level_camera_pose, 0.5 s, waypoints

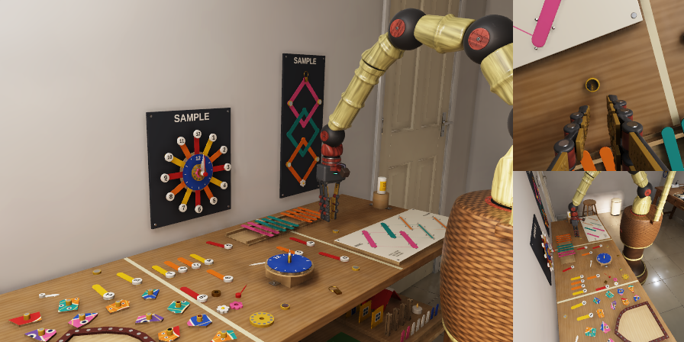R 259 469 1472, 1 100 0, -89 1 -45, 22. Base. Camera 527, 0 21 98, 100 -1 0
R565617618501600500411501455022 B500500500

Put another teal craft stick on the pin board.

R527619627500600501428501431022
